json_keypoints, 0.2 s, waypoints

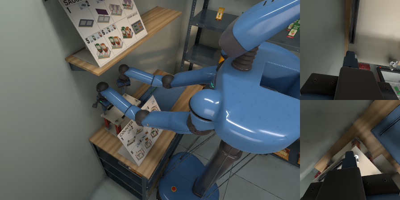R 729 -36 1052, 14 0 -99, -56 -82 -8, 0. L 725 181 1051, 14 0 -99, -98 13 -14, 0. Base. Camera 53 691 1984, 35 -59 -73, -85 -53 2
{"right": {"points": [712.3, -36.7, 1171.1, 734.5, -28.0, 1053.1, 723.3, -44.5, 1051.5]}, "left": {"points": [708.6, 181.1, 1169.7, 715.7, 182.6, 1049.5, 735.3, 180.1, 1052.2]}, "base": [0.0, 0.0, 0.000]}

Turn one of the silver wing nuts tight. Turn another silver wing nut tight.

{"right": {"points": [692.9, -36.2, 1172.7, 721.3, -18.2, 1055.6, 697.1, -53.6, 1052.2]}, "left": {"points": [700.5, 196.3, 1172.3, 695.9, 199.2, 1050.5, 738.2, 193.8, 1056.4]}, "base": [-0.1, -0.2, 0.000]}
